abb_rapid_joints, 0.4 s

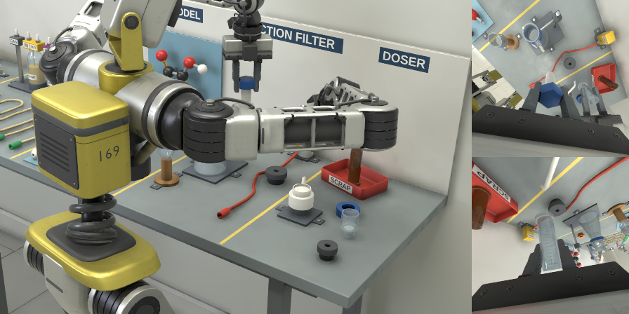R joints 90 38 -99 90 -69 39 -31, 536 -37 166, 23 67 -71, -95 32 -1, 30. L joints 122 23 -111 93 -61 82 -63, 440 71 272, 0 0 -100, 81 -59 1, 36. Torso joints 391. Base. Camera -757 -1086 884, 64 63 -43, 71 -70 3
T_ROB_R: MoveAbsJ [89.8,37.7,-99.2,89.7,-68.6,39.2,-31.2], vmax, fine, tool0;
T_ROB_R: g_MoveTo 29.5;
T_ROB_L: MoveAbsJ [122.1,22.6,-110.5,92.8,-60.8,82.2,-63.0], vmax, fine, tool0;
T_ROB_L: g_MoveTo 35.8;
Set_torso [390.9];
Set_base [0.0,0.0,0.0];

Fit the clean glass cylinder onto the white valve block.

T_ROB_R: MoveAbsJ [87.1,54.1,-96.0,105.0,-63.9,45.8,-44.2], vmax, fine, tool0;
T_ROB_R: g_MoveTo 19.5;
T_ROB_L: MoveAbsJ [122.1,22.6,-110.5,92.7,-60.8,82.3,-63.1], vmax, fine, tool0;
T_ROB_L: g_MoveTo 0.0;
